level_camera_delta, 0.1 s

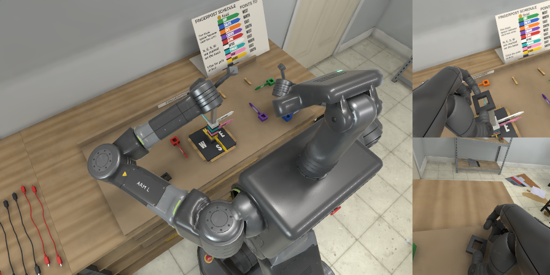R 410 967 847, -4 90 43, 100 0 10, 27, tips 16 18 106, 16 76 108, 6 44 74, -10 40 66, -21 39 60. L 27 696 602, 37 89 26, 58 0 -82, 17, tips 17 -24 107, 17 -68 108, 6 -45 63, -10 -43 56, -22 -42 51. Base. Camera 1004, 1 85 53, 100 -1 0

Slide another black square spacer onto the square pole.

R500500500500500500499t500500500i500500500m500500500r500501500l500500500 L507508504500499499484t500495498i501506498m500500500r500500500l500500500 B500500500
